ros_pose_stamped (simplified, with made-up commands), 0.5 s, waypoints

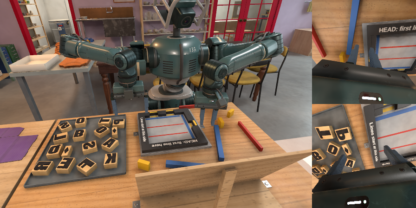R 376 -260 110, -1 1 -100, 0 100 1, 110. L 456 30 81, -1 0 -100, -28 -96 0, 30. Base. Camera 978 -230 482, -86 10 -50, 13 99 -2
right_pose: {position: {x: 0.3757, y: -0.2603, z: 0.1102}, orientation: {x: 0.000, y: -1.000, z: -0.003, w: 0.003}}
right_gripper: {position: 0.1100}
left_pose: {position: {x: 0.4565, y: 0.0299, z: 0.0807}, orientation: {x: -0.990, y: 0.140, z: 0.005, w: 0.001}}
left_gripper: {position: 0.0304}
base: {forward: 0.0000, left: 0.0000, turn_left: 0.000}

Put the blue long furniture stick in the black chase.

right_pose: {position: {x: 0.3758, y: -0.2600, z: 0.1106}, orientation: {x: 0.000, y: -1.000, z: 0.000, w: 0.000}}
left_pose: {position: {x: 0.4803, y: 0.0750, z: 0.0761}, orientation: {x: -0.987, y: 0.163, z: 0.005, w: 0.000}}
base: {forward: -0.0003, left: 0.0001, turn_left: 0.000}
